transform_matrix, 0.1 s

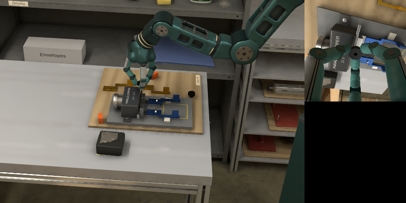R 409 354 1008, 0 -1 -100, -84 -54 1, 20, tips 0 -18 152, 17 10 152, -15 9 152. Base. Camera -765 1231 1925, 65 -51 -56, -60 -80 3
matrix: 0.541 -0.841 -0.003 0.409 -0.841 -0.541 -0.005 0.354 0.003 0.005 -1.000 1.008; gripper: 0.020; thumb: 0.000 -0.018 0.152; index: 0.017 0.010 0.152; middle: -0.015 0.009 0.152
base: 0.000 0.000 0.000

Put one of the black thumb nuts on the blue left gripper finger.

matrix: 0.541 -0.841 -0.001 0.409 -0.841 -0.541 -0.005 0.353 0.003 0.004 -1.000 1.008; gripper: 0.005; thumb: 0.000 -0.010 0.148; index: 0.007 0.004 0.147; middle: -0.004 0.003 0.146
base: -0.049 0.000 -0.001
